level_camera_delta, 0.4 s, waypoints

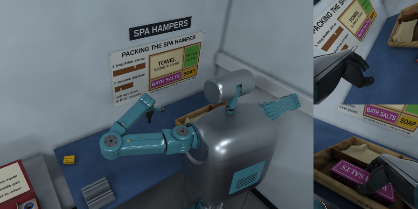R 457 1140 1213, -35 91 -24, -56 1 83, 32, tips 15 14 125, 15 80 126, 6 43 70. L -24 867 1017, 0 100 -1, 6 -1 -100, 30, tips 15 -24 124, 21 -69 125, 4 -69 125. Base. Camera 1200, 1 60 80, 100 -2 0

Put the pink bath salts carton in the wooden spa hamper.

R501501500501500501520t500486498i500513498m500501504 L500500500500500500501t500501500i500501500m500501500 B500501500
